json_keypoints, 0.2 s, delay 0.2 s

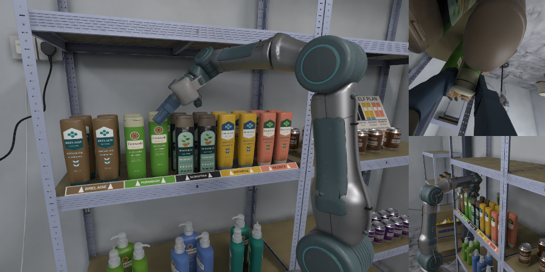R 440 340 1222, 4 68 -73, -100 0 -5, 39. Base. Camera -299 404 1333, 93 -28 -22, -28 -96 1
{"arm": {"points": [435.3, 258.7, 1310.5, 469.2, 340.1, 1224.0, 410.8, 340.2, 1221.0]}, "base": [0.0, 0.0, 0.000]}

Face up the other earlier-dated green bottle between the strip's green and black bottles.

{"arm": {"points": [429.5, 258.0, 1299.5, 443.2, 339.3, 1211.7, 423.2, 339.2, 1210.7]}}
